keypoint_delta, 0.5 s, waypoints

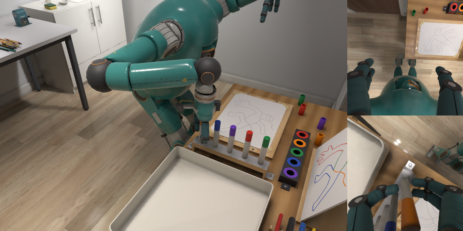R 82 557 634, -1 100 6, -6 -6 100, 23, tips 0 -20 129, 12 20 131, -12 20 131. L 353 297 1028, 0 100 0, -51 0 -86, 126, tips 0 75 145, 12 -74 147, -12 -74 147. Base. Camera 1424, -1 60 80, 100 1 0

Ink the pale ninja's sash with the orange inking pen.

R500518500499500513500502487t500506500i500492500m500492500 L500500500 B500500500
